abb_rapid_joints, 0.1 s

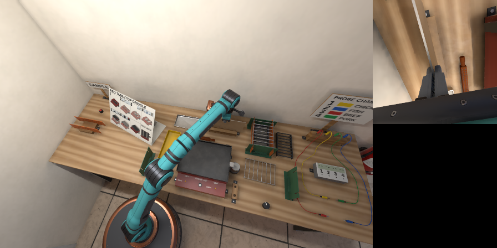R joints 26 31 52 0 97 -123, 861 -392 1005, 0 1 -100, -99 -11 0, 3. Base. Camera 240 -417 1957, 46 24 -86, 35 -94 -7
MoveAbsJ [26.2,31.3,51.9,0.3,96.7,-122.6], vmax, fine, tool0;
g_MoveTo 2.8;
Set_base [0.0,0.0,0.0];

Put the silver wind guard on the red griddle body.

MoveAbsJ [26.4,27.7,51.8,0.2,100.3,-122.8], vmax, fine, tool0;
g_MoveTo 0.0;
